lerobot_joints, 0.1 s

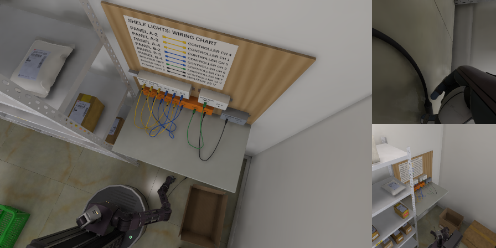R joints 30 51 -89 80 -38 -47 74, 450 -336 10, 38 -60 -71, 87 49 6, 14, tips 11 20 104, 12 58 104, 6 36 60, -8 34 53, -18 33 47. Torso joints 25. Base. Camera 370 -474 1977, 31 10 -94, 32 -95 1
{"j1.pos": 30.0, "j2.pos": 51.3, "j3.pos": -89.4, "j4.pos": 79.6, "j5.pos": -38.1, "j6.pos": -46.8, "j7.pos": 73.7, "grip.pos": 18, "thumb_x.pos": 10.8, "thumb_y.pos": 20.3, "thumb_z.pos": 104.0, "index_x.pos": 12.3, "index_y.pos": 58.1, "index_z.pos": 104.1, "middle_x.pos": 5.7, "middle_y.pos": 36.4, "middle_z.pos": 60.1, "ring_x.pos": -8.0, "ring_y.pos": 33.7, "ring_z.pos": 52.9, "little_x.pos": -18.0, "little_y.pos": 32.9, "little_z.pos": 47.4, "t1.pos": 25.3, "forward.pos": 0.0, "left.pos": 0.0, "turn_left.pos": 0.0}

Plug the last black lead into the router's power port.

{"j1.pos": 29.8, "j2.pos": 50.9, "j3.pos": -89.3, "j4.pos": 78.8, "j5.pos": -38.5, "j6.pos": -46.6, "j7.pos": 74.2, "grip.pos": 17, "thumb_x.pos": 13.8, "thumb_y.pos": 19.6, "thumb_z.pos": 104.1, "index_x.pos": 12.3, "index_y.pos": 55.7, "index_z.pos": 104.6, "middle_x.pos": 5.2, "middle_y.pos": 36.4, "middle_z.pos": 61.9, "ring_x.pos": -8.1, "ring_y.pos": 33.8, "ring_z.pos": 54.2, "little_x.pos": -17.9, "little_y.pos": 32.6, "little_z.pos": 48.0, "t1.pos": 25.2, "forward.pos": -0.2, "left.pos": 0.1, "turn_left.pos": 0.0}
